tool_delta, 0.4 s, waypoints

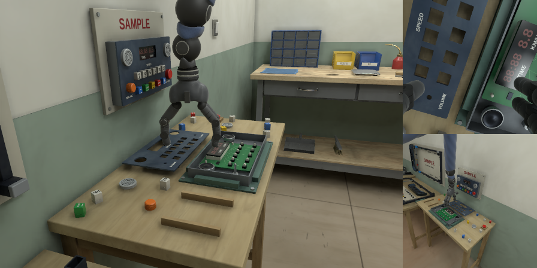R -36 321 843, 2 100 0, 100 -2 -6, 122, tips 0 -74 177, 15 70 178, -15 71 178. Base. Camera 404, -1 34 94, 100 2 0

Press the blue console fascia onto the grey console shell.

R571455509500499527494t500503501i500497501m500496500 B500500500
